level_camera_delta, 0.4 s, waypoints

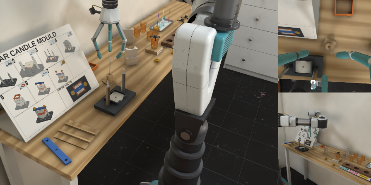R -89 553 1027, 0 100 -1, 82 0 57, 68, tips 0 -47 199, 32 18 199, -32 18 199. Base. Camera 718, 4 59 81, 100 -6 0

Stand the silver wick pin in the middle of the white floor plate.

R496500520501508500508t500502500i507504502m493504501 B500501500
